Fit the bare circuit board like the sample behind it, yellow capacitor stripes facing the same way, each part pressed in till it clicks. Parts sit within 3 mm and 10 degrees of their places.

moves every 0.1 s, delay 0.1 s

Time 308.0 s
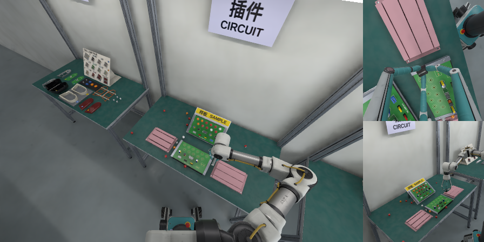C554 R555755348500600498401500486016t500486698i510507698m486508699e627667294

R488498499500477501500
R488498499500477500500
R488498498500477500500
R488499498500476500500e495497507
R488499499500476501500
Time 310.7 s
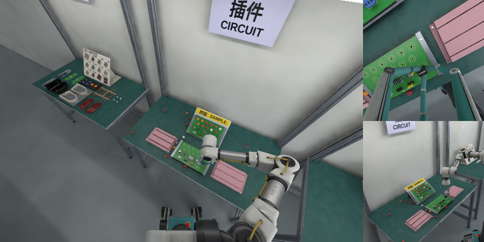C554 R539762347500600497500497400016t500486698i511507698m486508699e617669306

R502510499495499502500
R502509499496499502500
R501505499498499501500
hold
hold
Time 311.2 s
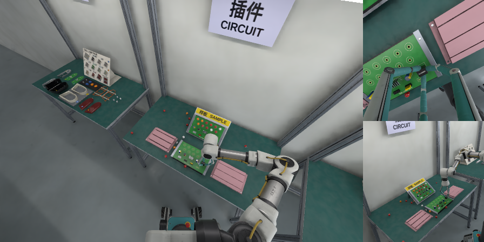C554 R540765347497600491501491400016t500486698i511507698m486508699e616670306

R499499499
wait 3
R499501498504500500500
R499502497507500500500
R499503497507500500500
hold
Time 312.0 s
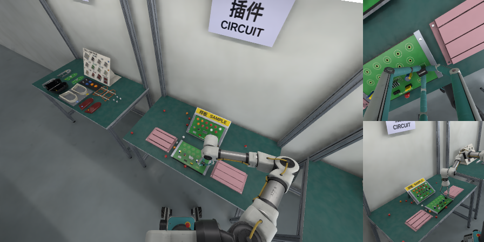C554 R540766347497600494501494400016t500486698i511507698m486508699e617671305

R499502499
hold
R499502498
R499502499
hold
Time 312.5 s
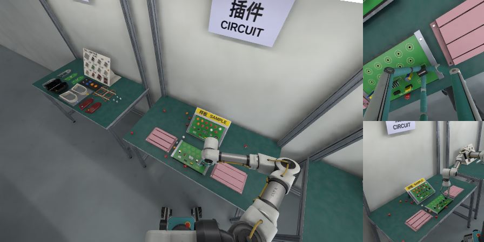C554 R540767347497600498501498400016t500486698i511507698m486508698e618672304

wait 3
Rt499522492m529478484
hold
hold
R499502498
hold
R499504498
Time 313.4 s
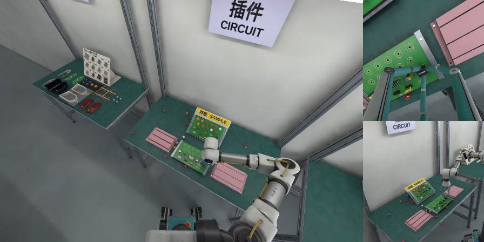C554 R539767347497600498501498400016t500486698i511507698m486508698e618672304

R499505498
R499506499
R499507499
Rt499522492i478486490
hold
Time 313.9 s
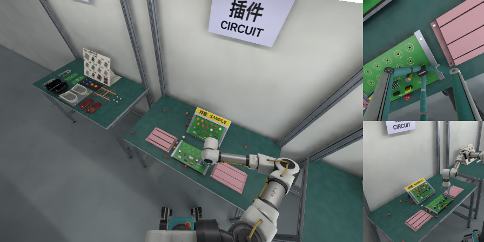C554 R540768348497600498501498400016t500486698i511507698m486508698e618672304

hold
hold
hold
hold
R499503498
R499506498
